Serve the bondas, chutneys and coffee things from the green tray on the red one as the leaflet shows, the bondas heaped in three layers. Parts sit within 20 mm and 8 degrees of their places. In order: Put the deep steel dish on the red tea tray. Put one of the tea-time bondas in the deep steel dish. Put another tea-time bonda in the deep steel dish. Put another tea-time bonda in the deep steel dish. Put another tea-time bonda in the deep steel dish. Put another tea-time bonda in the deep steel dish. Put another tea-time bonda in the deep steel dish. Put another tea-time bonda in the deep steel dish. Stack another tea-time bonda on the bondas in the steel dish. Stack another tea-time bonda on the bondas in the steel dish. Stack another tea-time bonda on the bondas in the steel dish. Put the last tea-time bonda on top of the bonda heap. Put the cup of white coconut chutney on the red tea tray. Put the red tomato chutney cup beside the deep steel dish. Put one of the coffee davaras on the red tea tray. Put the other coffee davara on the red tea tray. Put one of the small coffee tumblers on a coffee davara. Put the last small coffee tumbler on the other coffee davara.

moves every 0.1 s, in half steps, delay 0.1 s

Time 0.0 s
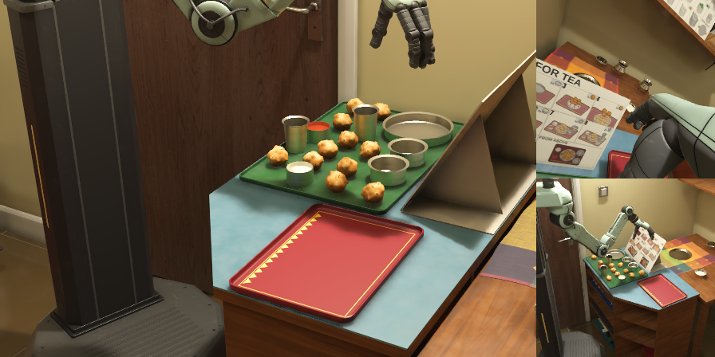C526 R560636658500600500561500421115t519487648i527625649m505626650r484626645e471629699

hold
Rt500498500i500503499m500501500
Rt500490496i500512494m500507496r500503498
Rt499481490i500521487m500517489r500512493
Rt502475484i500525481m500524482r500523485
Rt501479484i500519482m500523482r500524482
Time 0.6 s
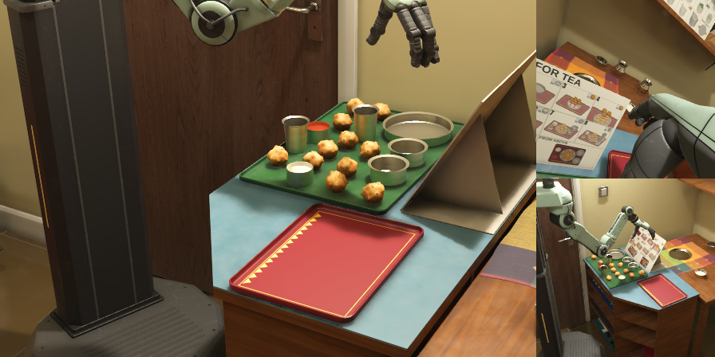C526 R560636658500600500561500421115t519469638i527644638m505642639r484638638e471629699

Rt500487488m500513488r500514488
Rt498495494i500505495m500506494r500506493
Rt497498497i500502498r500505495
Rt500500499i500499501m500500501r500502498
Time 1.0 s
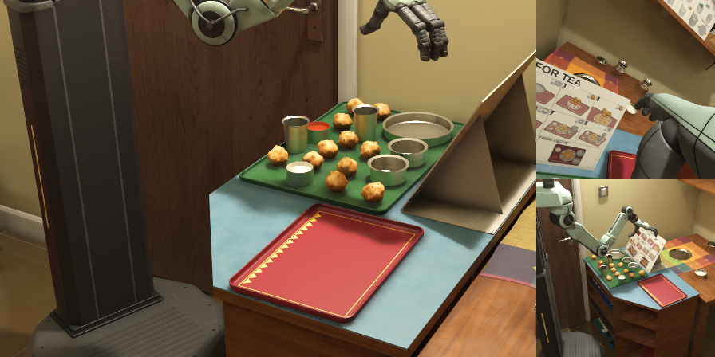C526 R560636658500600500561500421115t519456627i527655627m505655627r484654625e471629699

R502504508t501501500i500498501m500499500
R505512519500498500500t501504503i500496503m500498501
R512524536t500501500i500499500m500499500
R515534554500496500500t500503502i500498501m500499501
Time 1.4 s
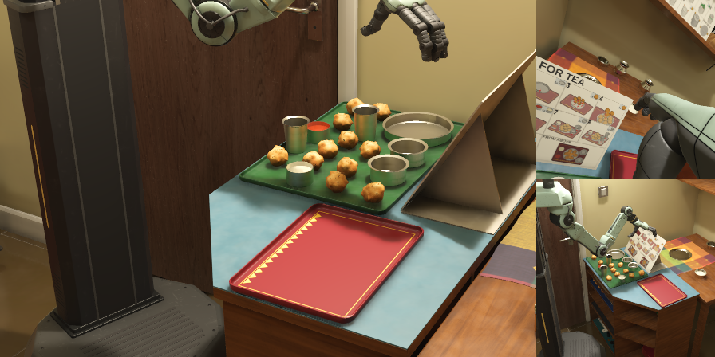C526 R562639663500600500561500421115t519459628i527652629m505654628r484655624e471630701

R519542568500494500500t500500499i500501500m500500501
R521550576500492500500i500501500
R524552580500490500500
R524552580500490500500
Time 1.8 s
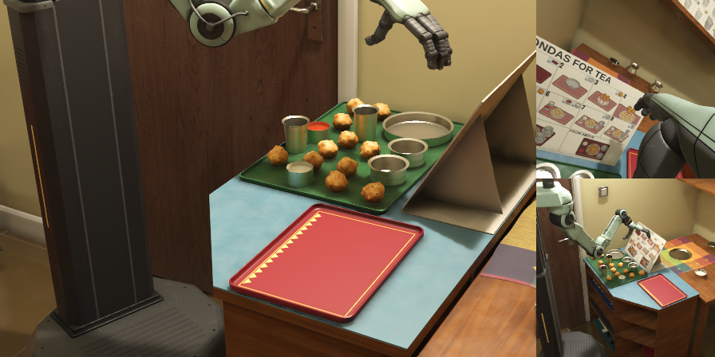C526 R566649679500600500566500425115t519459628i527653628m505654629r484655624e468633709

R524550580501490498500
R523552582501490498500
R523552582500490500500
R524552580500490500500
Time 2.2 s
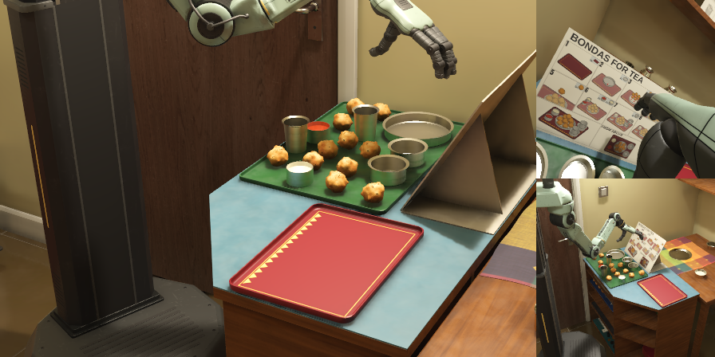C526 R572661697499600499572500430115t519459628i527653628m505654629r484655624e467634716

R524552580501490498500
R524550580501490498500
R524550580501490498500
R522550579501490498500
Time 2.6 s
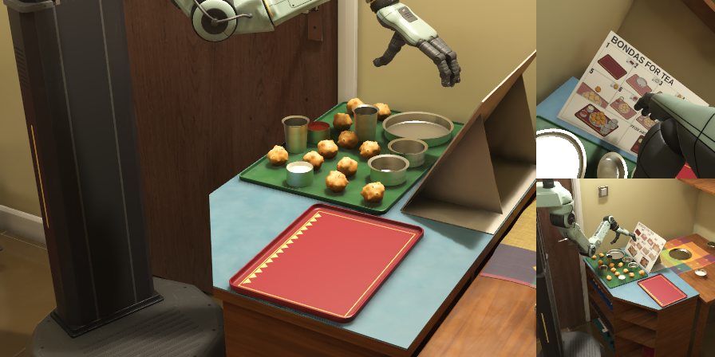C526 R577672715500600499577500436115t519459628i527653628m505654629r484655624e468634723

R521550576501492498500
R523548570501494498500
R517540555501496498500
R511532538
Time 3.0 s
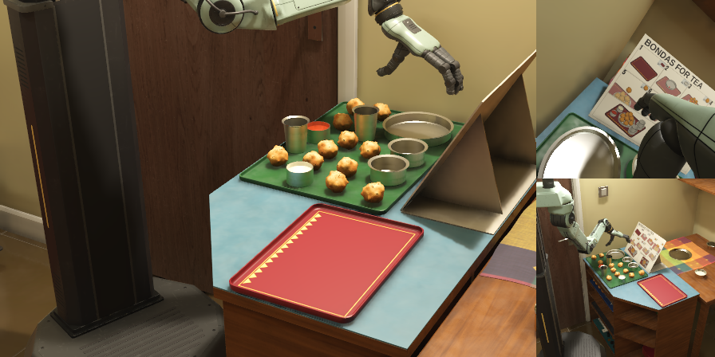C526 R581683731499600499580500440115t519459628i527653628m505654629r484654624e470631729

R505520519
R502508505503498499500
R500500500
R499498497500500500500
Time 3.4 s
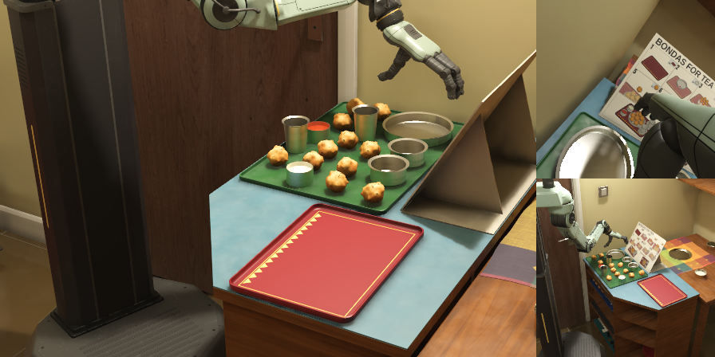C526 R582686733500600500580500440115t519459628i527653628m505654629r484654624e471630729

hold
R500500500
R499512502
R499528502
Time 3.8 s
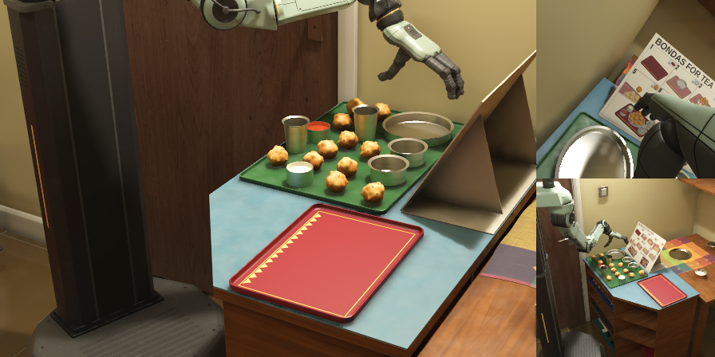C526 R582687733500600500580500440115t519459628i527653628m505654629r484654624e471630730

R499550502
R499570502
R500574500
R500566500
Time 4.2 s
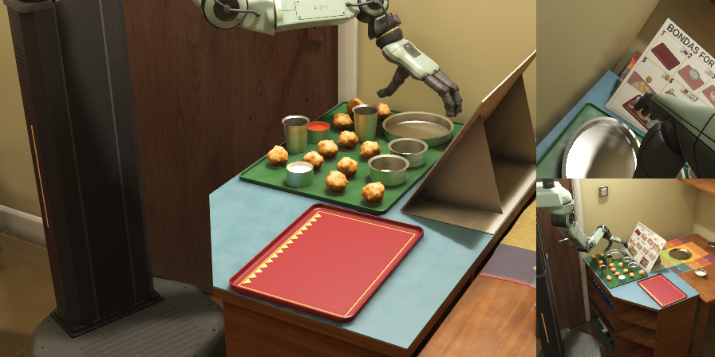C526 R582703734499600500580500440115t519459628i527653628m505654629r484654624e472629730

R500548500
R498534499
R498518499
R500506500
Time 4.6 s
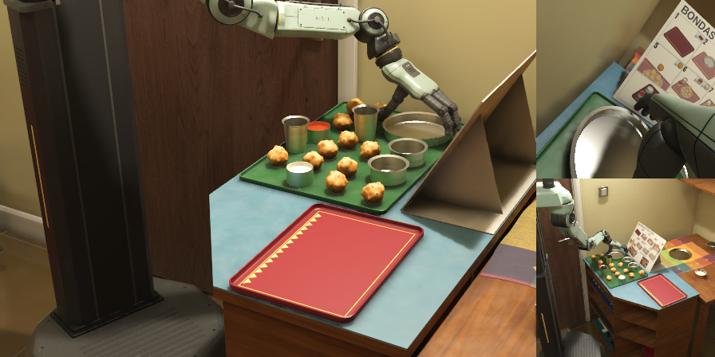C526 R582709734500600500580500440115t519459628i527653628m505654629r484654624e474628730

R500500500
hold
Rt501500500i500499500m500499500
R500500500t501504504i500496504m500496504r500496504
R500502500t501504506i500495505m500495505r500495505
R500502500t500504506m500495505r500495505
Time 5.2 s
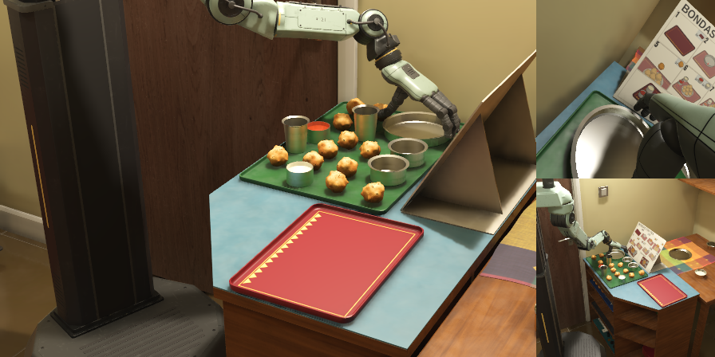C526 R582709734500600500580500440115t520462631i527650631m505651632r484651627e474628730

Rt500504505i500494505m500495505r500495505
R500500500t500504503i500494505m500495505r500495504
Rt500504502i500495504m500494504r500494504
Ri500495504m500494504r500494504
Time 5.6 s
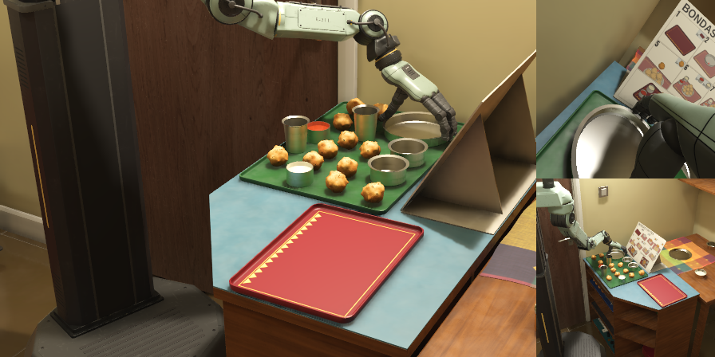C526 R582710734500600500580500440115t520466636i527644637m505644638r484645633e474627730

Rt500497497i500499500m500494504r500495504
Rt500497498i500498501m501500500r500496504
Rt500506503i500495502m500499499r500496504
Rt500516509i500489505m500496500
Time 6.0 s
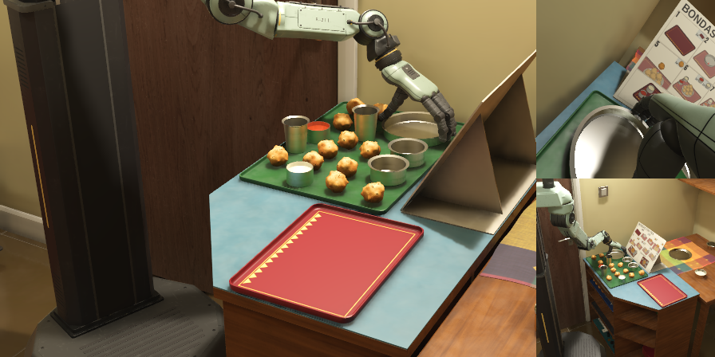C526 R582710734500600500580500440115t520466635i527642638m506641640r484639638e474627730

R500500500t500522510i500486505m500493501r500498501
Ri500486506m500493502
Rt500521508i500483507m500491503r500498501
hold
Rt501520508i499483507r500498501
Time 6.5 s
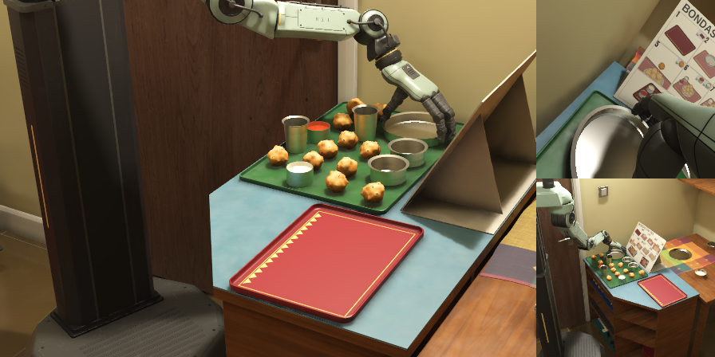C526 R582709734500600500580500440115t519470638i527641639m505640640r484636640e474627730

R500494500
R500484500
R500470500
R498458499
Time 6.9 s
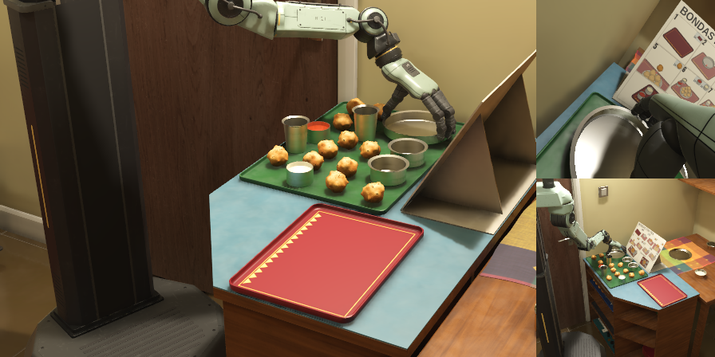C526 R582706734500600500580500440115t521470639i527641639m505640640r484635640e473629730

R498464499t499519507i500482506m500491503
hold
hold
hold
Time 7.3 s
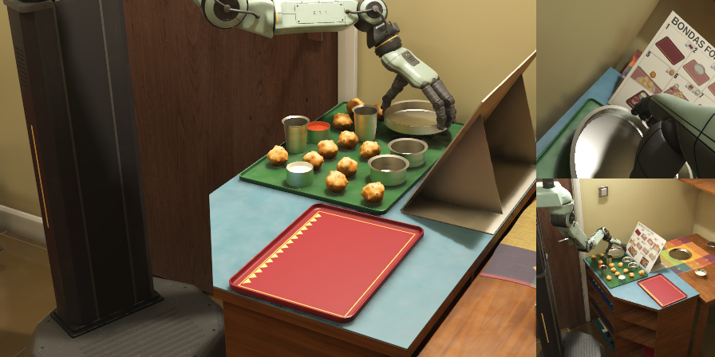C526 R582702733500600500580500440115t520471639i527641639m505640641r484635640e472630730

R500494500t498518506
R500478500
R499462497
R498440495
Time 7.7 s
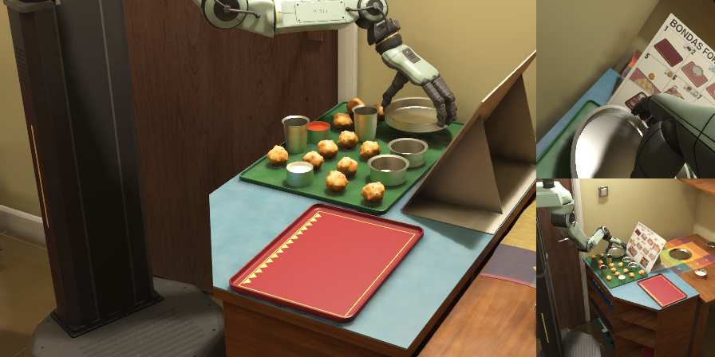C526 R582697733500600500580500440115t520471639i527642639m506641641r484635640e471630730

R497424489500502500500t499516506i499481507m500489503
R493420475
R487428458499502502500
R482454435
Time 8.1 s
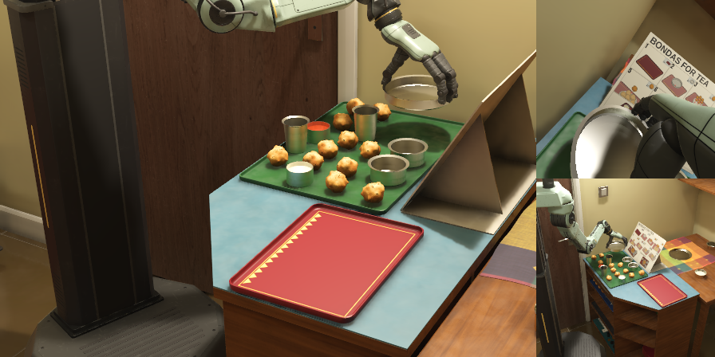C526 R580681728501600500579499439115t520471639i527642639m505640641r484635640e469632727

R477484418502502501500
R474498412502504501500t498515505i500480507
R473498409
R475498410
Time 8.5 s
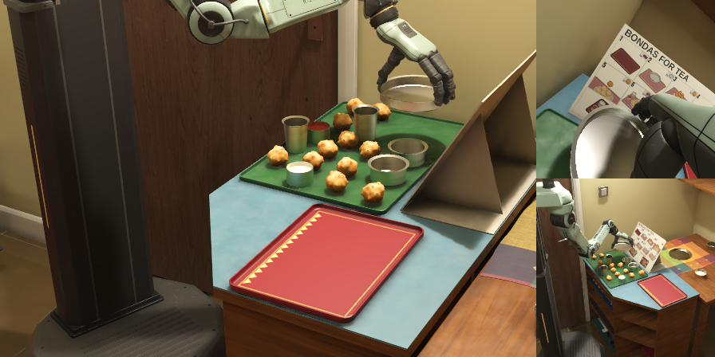C526 R575679709500600501578500438115t520471639i528642639m506641641r484635640e464636719

R472498411497504501500
R474496412
R472498411500504500500
R471498413
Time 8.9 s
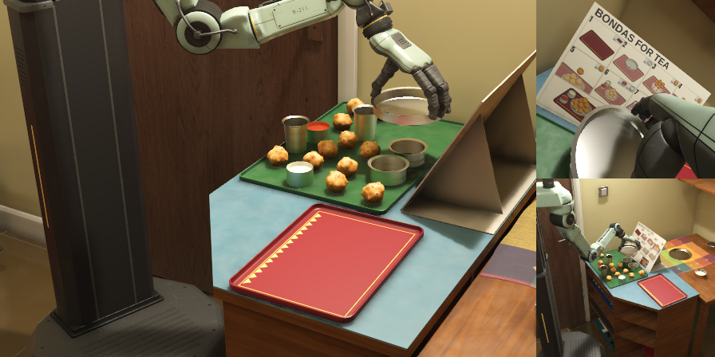C526 R569678689500600500577500436115t520471639i528642639m506641641r484635640e459639712

R470498414500504500500t498513505i499479507
R468498413
R467498412497502501500
R465498416497504501500
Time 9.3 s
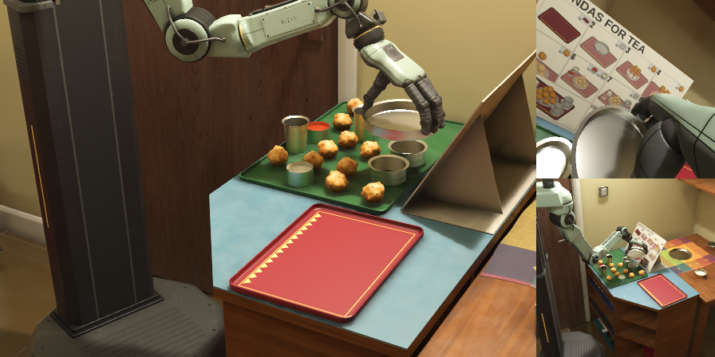C526 R562678670500600500576500435115t520471639i527642639m506640641r484635640e455641705

R464498418
R462498417500504500500
R460498416500504500500
R459498417
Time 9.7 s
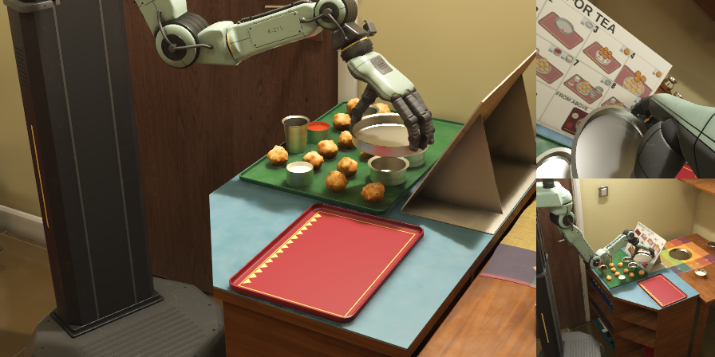C526 R554678651500600500574500432115t520471639i527641639m506640641r484635640e451642699

R456498418498504499500
R455496420t499512505i499478508
R454498422499504502500
R453498421
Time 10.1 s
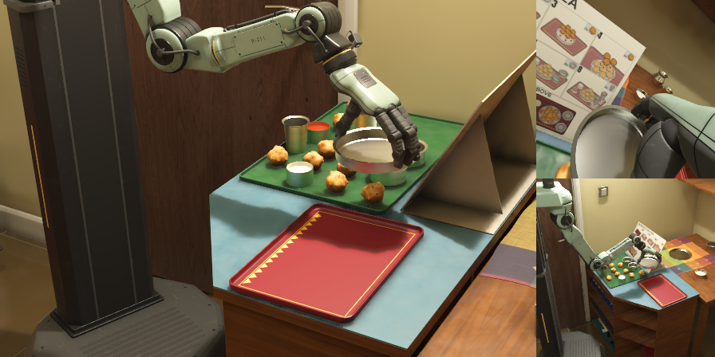C526 R544678633500600500572500431115t520470639i527641639m506640641r484635640e448642693

R453498421500502500500
R452498422500504500500
R452498422
R453496421498502499500
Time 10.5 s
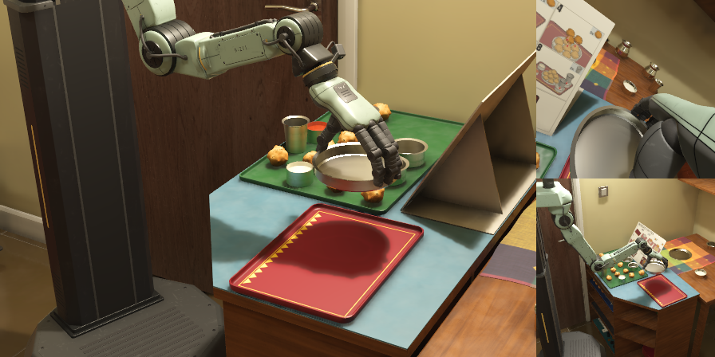C526 R533677615500600500571500429115t520470639i527641640m506640641r484635640e445641687

R453502423498502499500
R459524434500504500500
R466548446
R478570465
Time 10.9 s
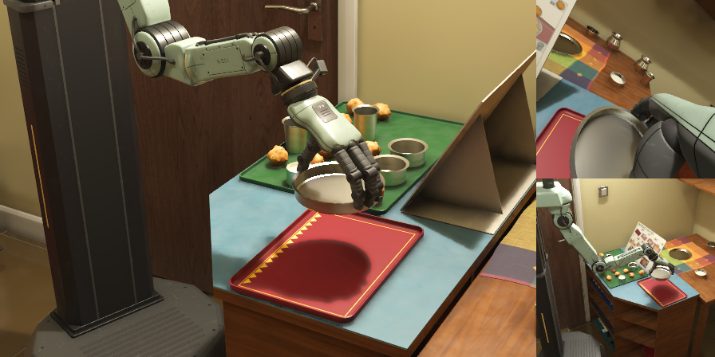C526 R524683600500600501570500428115t520470639i527641640m506640641r484635640e442640680

R487582481497502501500
R495582493
R497574498498502499500
R498562499
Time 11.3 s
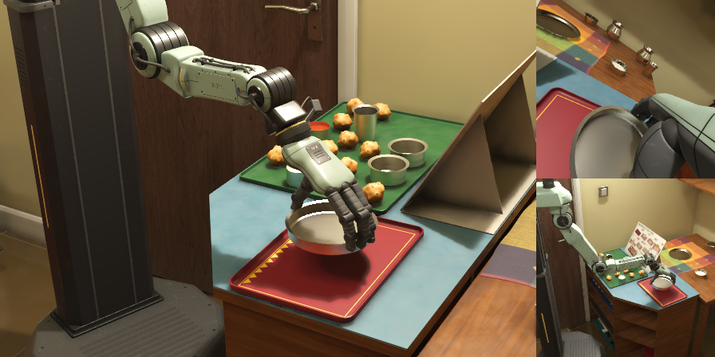C526 R523701597500600500569500427115t520470639i527641640m505640641r484635640e442640680

R499550502
R501534503
R501524503
hold
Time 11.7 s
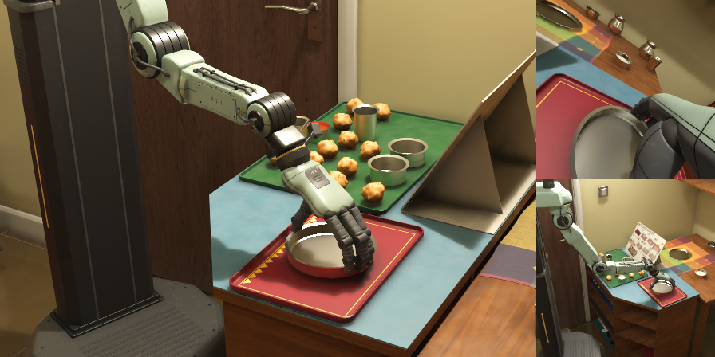C526 R523709597500600500569500427115t520470639i527641639m505640641r484635640e442639679

Rt498512504i499478507m501489502
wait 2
Rt497506503i500489505m500494502
Rt500499500i500499500m500500501
R500500500502500501500i500500499m500501500r500501500
Rt499499499i500500499m500500499r500501499
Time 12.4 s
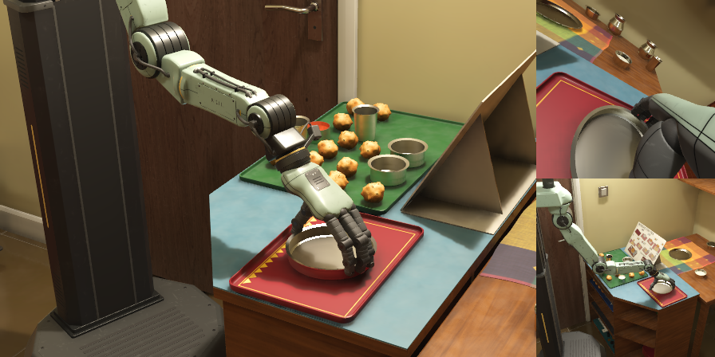C526 R522709597500600500568500427115t520469639i527642639m506641641r484635640e442639679

Rt499499499i500500499m500500499r500502499
Rt497499499i500501500m500501499r500502498
Rt498495496i500504496m500505495r500506496
Rt499493492i500508493m500509492r500507494
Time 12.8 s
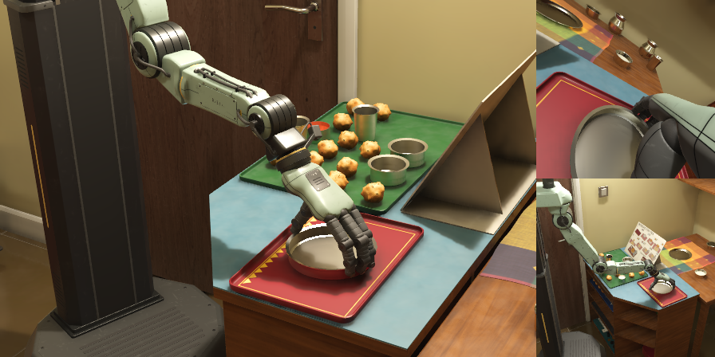C526 R523709597500600500568500427115t518467637i527644637m506643639r484638638e442639679

R500498500t501493490i500509491m500509491r500510491
R500496500t501495494m500508493r500513489
R500488500t501497497r500509493
R500478500r500506495
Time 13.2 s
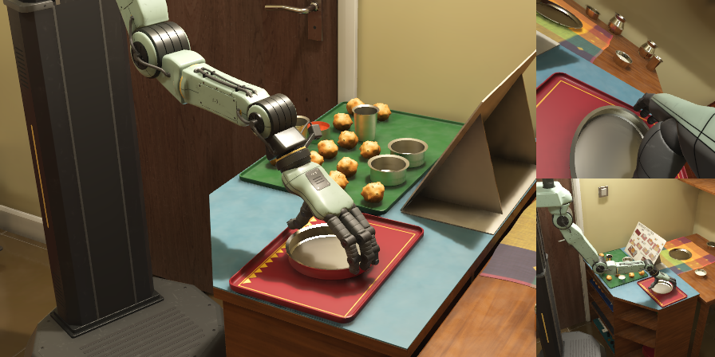C526 R523709597500600500569500427115t519460628i528653628m506653630r484651627e442639680

R500464500t500499499
R500454500
R500454500
R500464500
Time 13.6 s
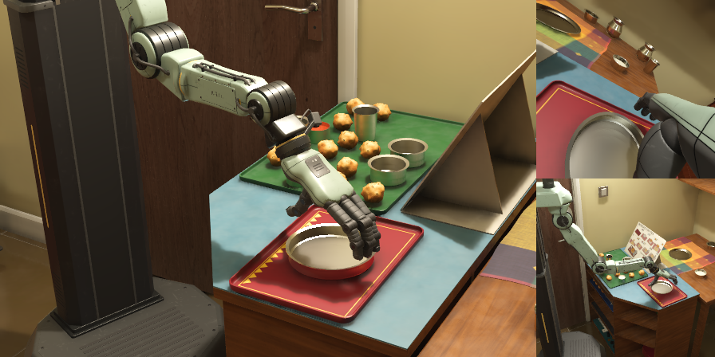C526 R523700597500600500569500427115t519458627i528653628m506654629r484654624e441640680

R500480500
hold
hold
hold
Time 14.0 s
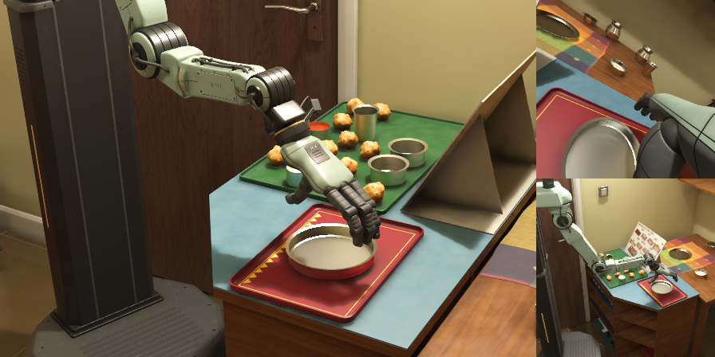C526 R522696597500600500569500427115t519458627i528653628m506654629r484654624e441640680

Rt500501501i499499502m499498501
Rt501506506i497493508m499481506r500489505
Rt503514513i494483515m500432501r499447511
Rt500524517i494476517m502411480r501407486
Rt499522514i495481512m503427457r502412454
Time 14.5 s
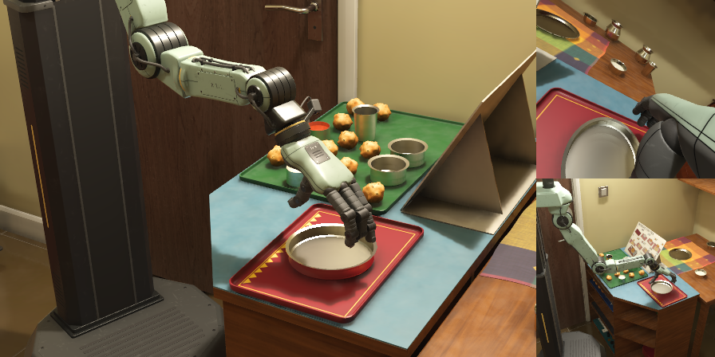C526 R522696597500600500569500427115t521471640i522639642m505589630r484598633e441640680

Rt502514508i498486507m503464461r503451451
Rt501507503r502486468
Rt500503501i500497501m500497493
Rm500499497r500499495
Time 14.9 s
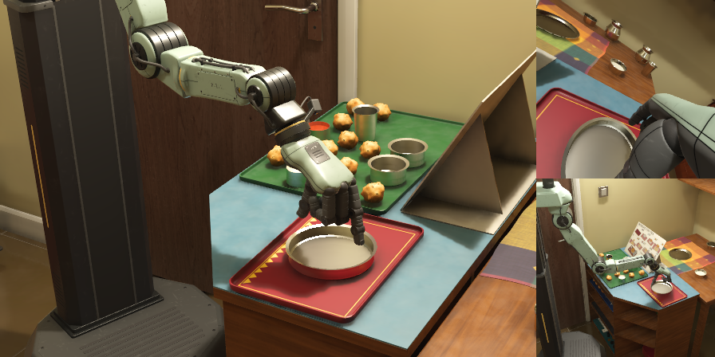C526 R522696597500600500569500427083t521486647i520625648m508553591r486548582e441640680

R503498506t499505502i500492502r500500498
R510496519t499508501i499488501
R518496538t499511501i499486501
R528494557t500511500i500489500
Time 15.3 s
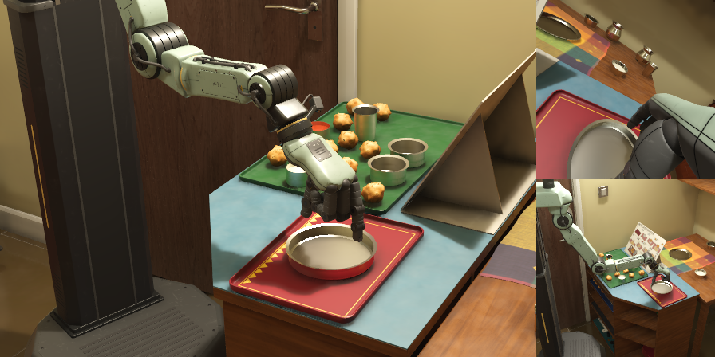C526 R525696603500600500568500427065t520497649i519611650m508552590r486548580e441641683

R535490572500498500500t500510500i500490500
R540488584t500510500i500489500
R541490590500498500500t500511500i500489500
R544490589t500511500i500495500
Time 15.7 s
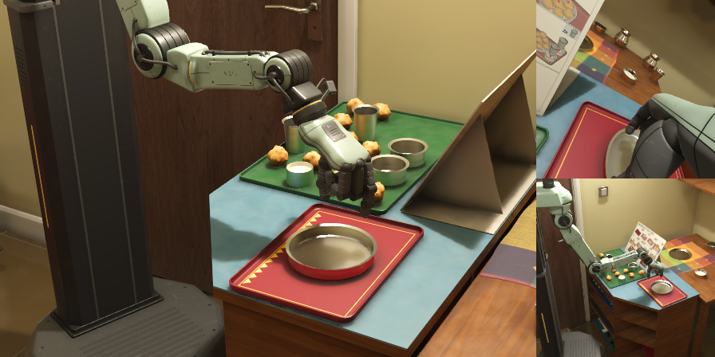C526 R533693619500600499569500428048t520508649i519599650m508552590r486548580e441644691

R544488589502498501500t500505500i500499500
R543488591502496501500t500504500i501493500m500500499r500500499
R542492588t500499500i500499500m501500500r500500499
R541496583t500502500i500499500m500500501r501500500
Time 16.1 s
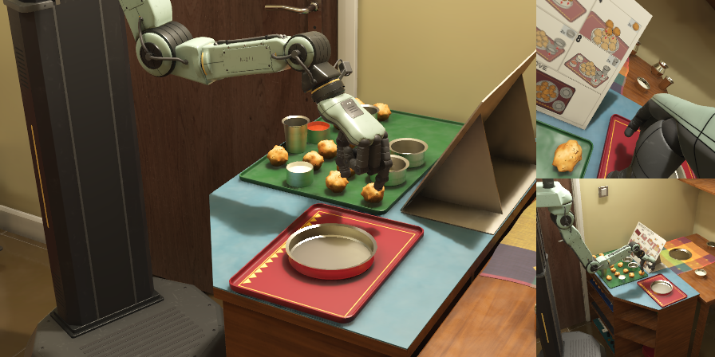C526 R543691639500600500571500429039t520514649i520593650m508552589r486548579e443645698

R533502569501498498500t500504500i500497500m500500501r501500500
R523510549t500514499i501486499m500500497r500500497
R512514527t500501500i500501500m500500499r499500500
R506508510t500499500i500504500
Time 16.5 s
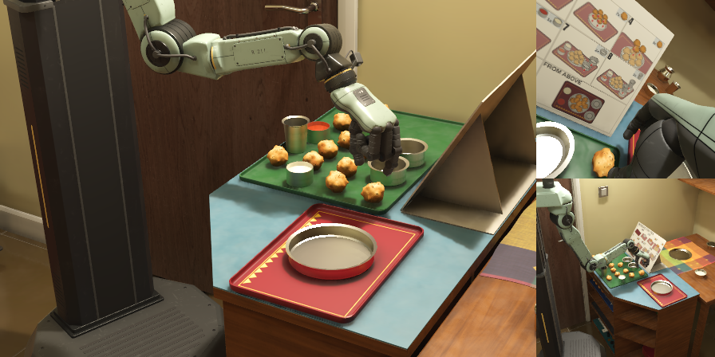C526 R548693651500600499571500430027t520523649i520586650m508552588r487548578e444645702

Ri499508500m500500502r500500502
Rt500498500
hold
R498512499t500504500i500497500
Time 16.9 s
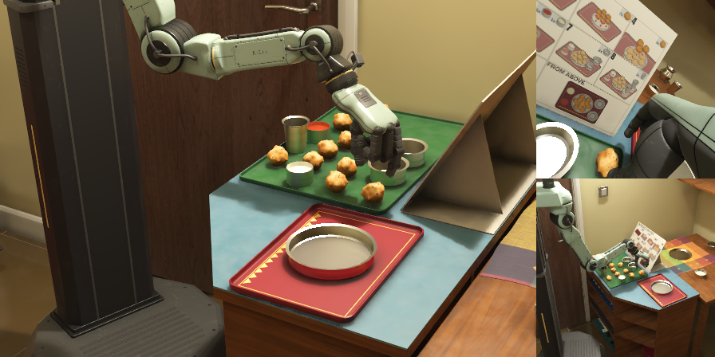C526 R548693651500600500571500430036t520518649i519594650m508552590r487548580e444645702

R496536500t500506500i500495500
R493552501
R496552500t500505500i500495500
R498538499t500504500i500496500
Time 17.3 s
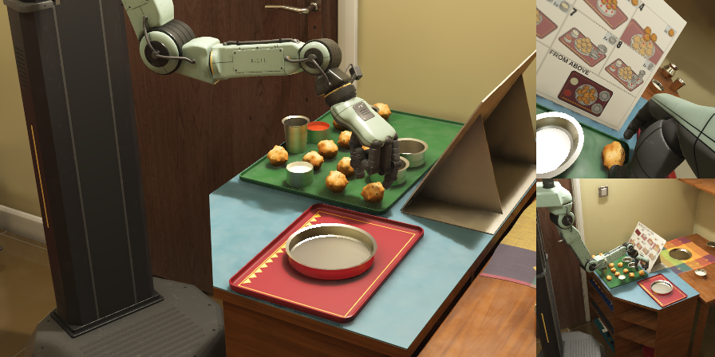C526 R547703651500600500571500430028t520524649i519589650m508552590r487548580e443645702

R500516500t499504500i500496500
Rt499504500i500496500
R500500500t500499500i500496500
Ri500499500
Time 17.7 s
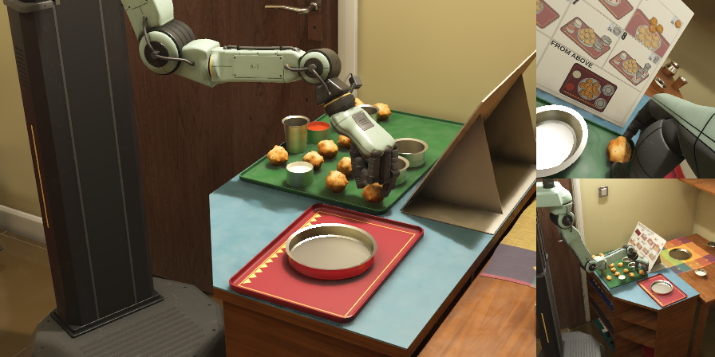C526 R547705651500600500571500430024t519526649i520585650m508552590r487548580e443645702

Rt501504499i501497499m500500499r500500499
Rt500506499i500497499m500500496r500500497
Rr500500496
Ri500497500m500500496
Rm500500496r500500497
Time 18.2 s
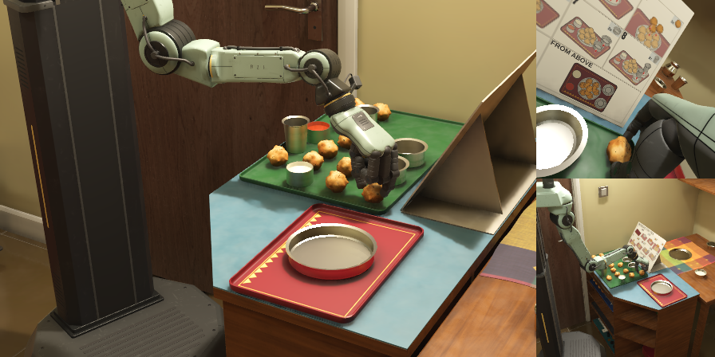C526 R547705651500600500571500430021t519528649i520585649m508552586r487548576e443645702

R500496500r500501497
R500488500i501496499m500500497
R500480500
R500470500
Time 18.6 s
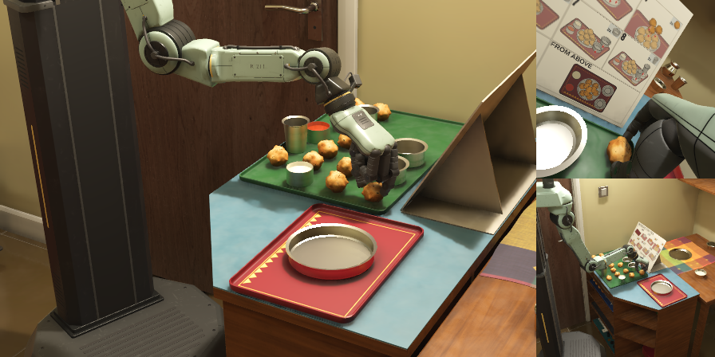C526 R547703651500600500571500430021t519528649i520584650m508552582r487549573e443645702

R500464500
R500462500
R500468500
R500484500
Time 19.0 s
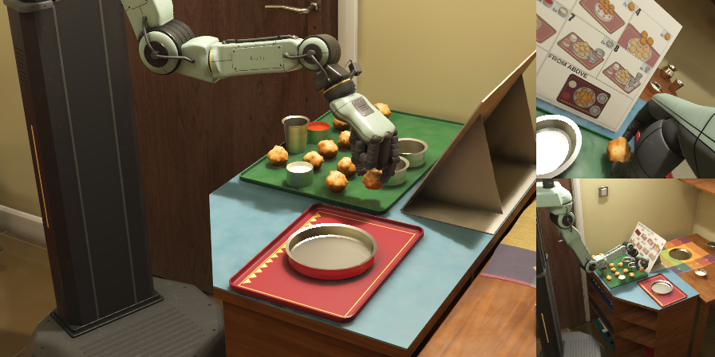C526 R547695651501600500571499430020t519528649i520584649m508552581r487549573e443645702

Rt501504500i500497500r500500499
hold
hold
R495494484
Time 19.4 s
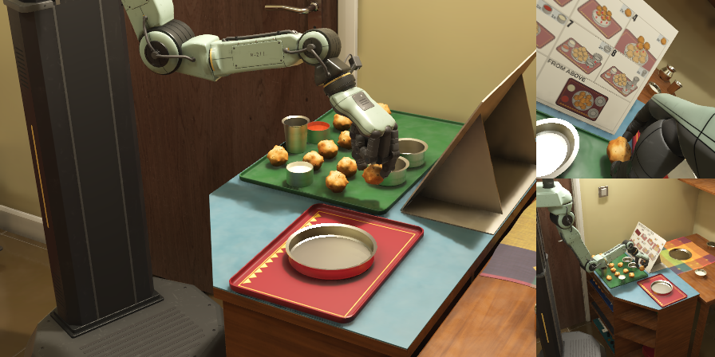C526 R547694651500600500571500430020t520529649i520584650m508552581r487549572e443645702

R490490465500502500500t500505499i500495499
R484492443500504500500
R479496424500506500500
R475498410500508500500
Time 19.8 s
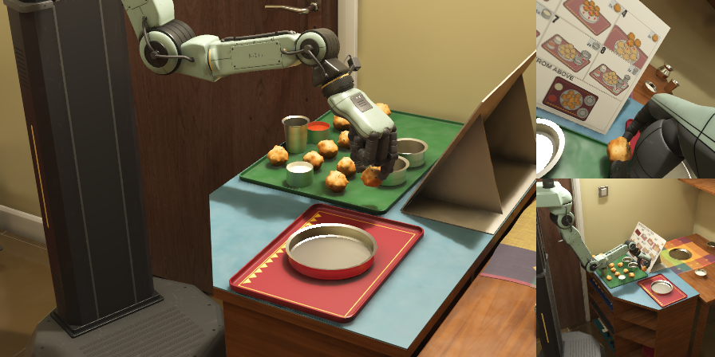C526 R545693642500600500570500428019t519530649i520584650m508552581r487549572e444644698

R471498404500508500500
R471496401500510500500
R472498399499512502500
R472498399499510502500
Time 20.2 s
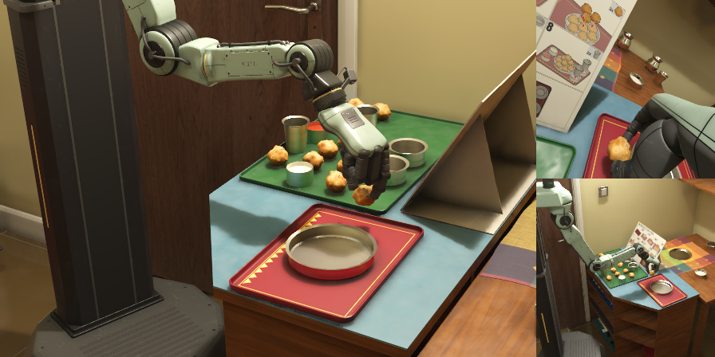C526 R539692620500600501564500423019t519530649i520583650m508552581r487549572e446641688

R471498401498510499500
R471500404498510499500
R473506409498508499500
R477518423498506499500
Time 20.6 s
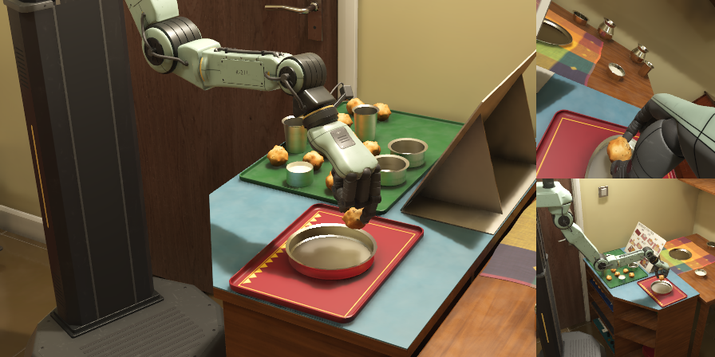C526 R532693598500600501559501419019t519530649i520583650m508552581r487549572e449636677

R481530439497506501500
R491538463
R497540485
R499534497
